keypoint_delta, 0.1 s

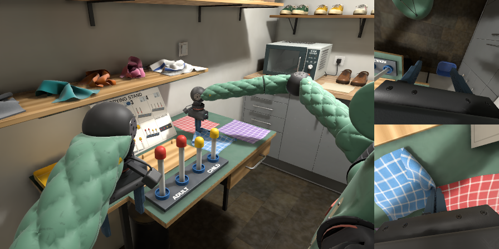R 61 603 1248, 0 100 0, -74 0 67, 2. L -132 383 370, 0 100 0, -68 0 -74, 71. Base. Camera 645, 0 42 91, 100 0 0

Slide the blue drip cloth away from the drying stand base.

R500500500497499503504499497 L500500500
